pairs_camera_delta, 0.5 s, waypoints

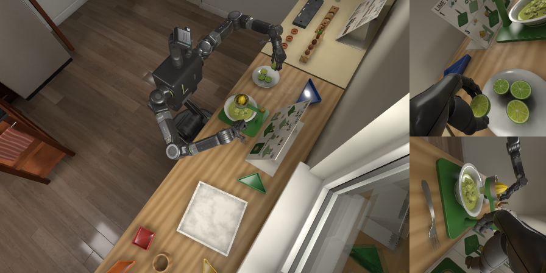R 230 -27 1354, 66 34 67, 9 -92 38, 56, tips 14 11 124, 24 82 125, 7 82 125, -10 40 66, -22 39 60. L 477 -480 1574, 8 39 92, -33 -86 39, 42, tips 15 -18 124, 23 -74 125, 6 -75 125, -10 -42 57, -22 -41 52. Base. Camera 1387, -8 -39 -92

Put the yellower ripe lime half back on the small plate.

R: position x=+0 y=+0 z=-1 grip=+1 thumb thumb_x=+0 thumb_y=-1 thumb_z=+0 index index_x=+0 index_y=+0 index_z=+0 middle middle_x=+0 middle_y=+0 middle_z=+0 ring ring_x=+0 ring_y=+0 ring_z=+0 little little_x=+0 little_y=+0 little_z=+0 | L: position x=-2 y=+30 z=+49 rotation rx=-0.3 ry=-0.2 rz=-0.3 grip=-14 thumb thumb_x=+1 thumb_y=-8 thumb_z=-1 index index_x=+0 index_y=+4 index_z=-1 middle middle_x=+0 middle_y=+3 middle_z=-1 ring ring_x=+0 ring_y=+1 ring_z=+1 little little_x=+1 little_y=+1 little_z=+1 | base forward=+0 left=+0 turn_left=+0.0
